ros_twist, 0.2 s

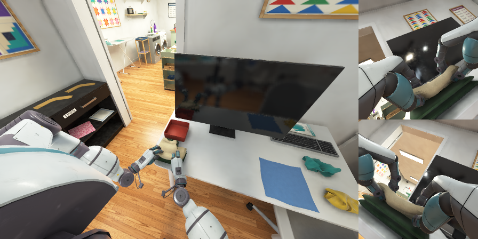R 471 240 335, 71 41 -58, 50 28 82, 13, tips 22 42 152, 30 75 154, 6 76 154. L 454 354 338, 79 -20 -58, -56 15 -82, 9, tips 22 -42 154, 30 -72 155, 5 -72 155. Base. Head 25 43. Camera 101 36 1080, 66 31 -68, 43 -90 0

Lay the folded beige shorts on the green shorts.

right_twist: {linear: {x: -0.004, y: 0.001, z: 0.010}, angular: {x: 0.00, y: 0.00, z: 0.00}}
right_gripper: {position: 0.025}
right_thumb: {thumb_x: 0.000, thumb_y: -0.018, thumb_z: 0.004}
right_index: {index_x: -0.001, index_y: 0.010, index_z: 0.004}
right_middle: {middle_x: 0.000, middle_y: 0.009, middle_z: 0.002}
left_twist: {linear: {x: -0.006, y: 0.000, z: 0.012}, angular: {x: 0.00, y: 0.00, z: 0.00}}
left_gripper: {position: 0.011}
left_thumb: {thumb_x: 0.000, thumb_y: 0.000, thumb_z: 0.000}
left_index: {index_x: 0.000, index_y: -0.011, index_z: -0.001}
left_middle: {middle_x: 0.005, middle_y: -0.014, middle_z: -0.001}
cmd_vel: {linear: {x: 0.000, y: 0.000}, angular: {z: 0.00}}
head: {pan: 0.00, tilt: 0.00}
